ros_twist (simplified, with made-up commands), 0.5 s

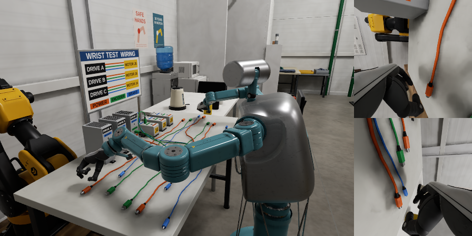R 536 -583 47, -13 -69 -71, 98 -19 0, 15, tips 17 26 107, 17 68 108, 6 44 74. L 686 505 49, 2 71 -70, -100 3 0, 15, tips 17 -26 107, 17 -68 108, 6 -44 75. Base. Camera 48 1043 530, 39 -87 -30, -91 -41 -2

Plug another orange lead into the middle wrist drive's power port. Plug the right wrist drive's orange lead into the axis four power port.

right_twist: {linear: {x: -0.004, y: -0.067, z: -0.044}, angular: {x: 0.00, y: 0.00, z: 0.00}}
right_gripper: {position: 0.015}
right_thumb: {thumb_x: 0.000, thumb_y: 0.000, thumb_z: 0.000}
right_index: {index_x: 0.000, index_y: 0.000, index_z: 0.000}
right_middle: {middle_x: 0.000, middle_y: 0.000, middle_z: 0.000}
left_twist: {linear: {x: -0.011, y: 0.017, z: -0.079}, angular: {x: 0.00, y: 0.00, z: 0.02}}
left_gripper: {position: 0.015}
left_thumb: {thumb_x: 0.000, thumb_y: 0.000, thumb_z: 0.000}
left_index: {index_x: 0.000, index_y: 0.000, index_z: 0.000}
left_middle: {middle_x: 0.000, middle_y: 0.000, middle_z: 0.000}
cmd_vel: {linear: {x: 0.000, y: 0.000}, angular: {z: 0.000}}
